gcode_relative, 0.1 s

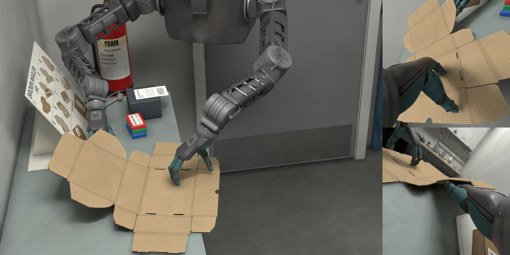R 680 -157 837, 30 13 -94, 86 40 33, 29, tips 56 103 76, 27 141 100, 4 153 102, -18 145 97. L 722 155 842, -5 8 -100, -54 84 10, 92, tips 15 7 124, 21 -101 125, 6 -100 124, -12 -101 121. Base. Camera 2157 675 1897, -81 -29 -51, -31 95 -5

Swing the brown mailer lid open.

T1 G91 G1 X4.1 Y9.0 Z10.6 A1.0 B-1.1 C4.1 S28.1
T2 G91 G1 X0.0 Y0.0 Z0.0 A0.0 B0.2 C0.0 S92.3
T2 M100 (middle) -1.2 -0.5 0.7
